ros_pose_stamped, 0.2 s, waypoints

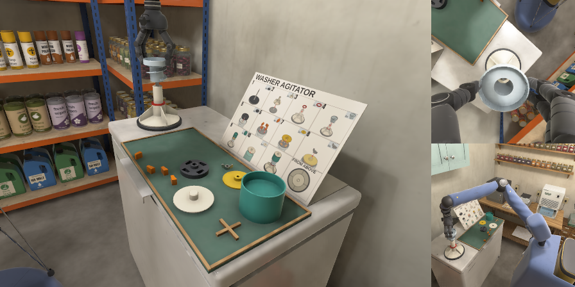R 802 114 278, 0 1 -100, -62 79 1, 89, tips 0 -56 177, 15 55 178, -15 57 178. Base. Camera 462 -924 453, 47 76 -46, 86 -51 4
pose: {position: {x: 0.8017, y: 0.1135, z: 0.2782}, orientation: {x: -0.326, y: 0.945, z: 0.004, w: 0.000}}
gripper: {position: 0.0895}
thumb: {thumb_x: 0.0000, thumb_y: -0.0561, thumb_z: 0.1767}
index: {index_x: 0.0152, index_y: 0.0551, index_z: 0.1783}
middle: {middle_x: -0.0152, middle_y: 0.0566, middle_z: 0.1782}
base: {forward: 0.0000, left: 0.0000, turn_left: 0.000}

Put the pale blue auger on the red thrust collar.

pose: {position: {x: 0.8009, y: 0.1144, z: 0.2588}, orientation: {x: -0.326, y: 0.945, z: 0.004, w: 0.001}}
gripper: {position: 0.0748}
thumb: {thumb_x: 0.0000, thumb_y: -0.0158, thumb_z: 0.1680}
index: {index_x: 0.0152, index_y: 0.0234, index_z: 0.1734}
middle: {middle_x: -0.0152, middle_y: 0.0209, middle_z: 0.1723}
